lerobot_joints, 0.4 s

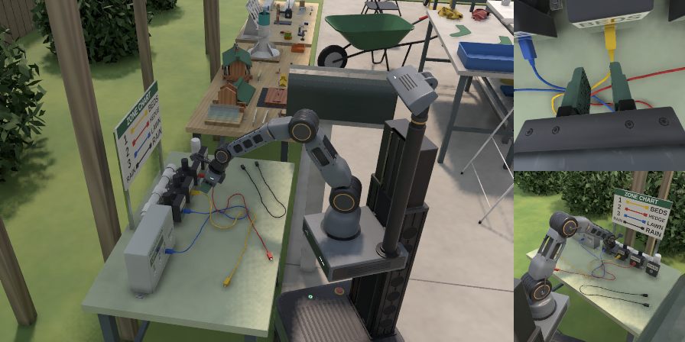R joints 30 28 98 10 27 -17, 552 -266 929, 44 -16 -88, -35 -94 0, 28. Torso joints 439. Base. Camera 755 1289 2061, -22 -80 -56, -97 25 2
{"j1.pos": 30.0, "j2.pos": 27.8, "j3.pos": 97.9, "j4.pos": 10.2, "j5.pos": 27.1, "j6.pos": -17.5, "grip.pos": 29, "t1.pos": 438.6, "forward.pos": 0.0, "left.pos": 0.0, "turn_left.pos": 0.0}

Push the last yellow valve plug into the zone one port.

{"j1.pos": 23.3, "j2.pos": 20.2, "j3.pos": 107.5, "j4.pos": 19.0, "j5.pos": 27.3, "j6.pos": -33.8, "grip.pos": 57, "t1.pos": 438.6, "forward.pos": 0.1, "left.pos": 0.0, "turn_left.pos": 0.0}
